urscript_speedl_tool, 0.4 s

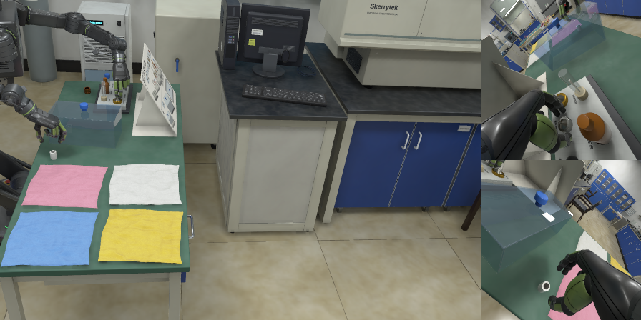R -631 1029 1619, 0 100 -1, 97 1 24, 50, tips 15 14 124, 24 79 125, 6 79 125, -10 40 66, -22 39 59. L -482 1063 2132, 1 100 0, -28 0 96, 39, tips 15 -20 125, 24 -73 125, 6 -74 125, -10 -41 65, -21 -39 59. Base. Camera 1918, 5 55 84, 100 -9 0

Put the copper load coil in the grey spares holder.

speedl(in_tool([0.000, 0.000, 0.000, 0.00, 0.00, 0.00]), a=5) # right
rq_move(123) # right
set_thumb([0.000, 0.000, 0.000]) # right
set_index([0.000, 0.000, 0.000]) # right
set_middle([0.000, 0.000, 0.000]) # right
set_ring([0.000, 0.000, 0.000]) # right
set_little([0.000, 0.000, 0.000]) # right
speedl(in_tool([-0.001, 0.001, -0.114, 0.00, 0.00, 0.00]), a=5) # left
rq_move(152) # left
set_thumb([0.000, 0.000, 0.000]) # left
set_index([0.000, 0.000, 0.000]) # left
set_middle([0.000, 0.000, 0.000]) # left
set_ring([0.000, 0.000, 0.000]) # left
set_little([0.000, 0.000, 0.000]) # left
set_base([0.000, 0.000, 0.000])
